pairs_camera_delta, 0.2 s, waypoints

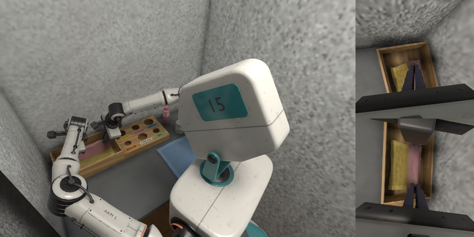R -365 105 1020, -45 52 73, -43 -84 33, 7. L -490 158 951, -45 52 73, -43 -84 33, 4. Base. Camera 1666, 4 -75 -66

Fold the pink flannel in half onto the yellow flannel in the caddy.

R: position x=+8 y=+18 z=+0 rotation rx=-3.0 ry=+0.5 rz=-2.2 grip=-1 | L: position x=+8 y=+18 z=+0 rotation rx=-3.0 ry=+0.5 rz=-2.2 grip=-4 | base forward=+0 left=+0 turn_left=+0.0
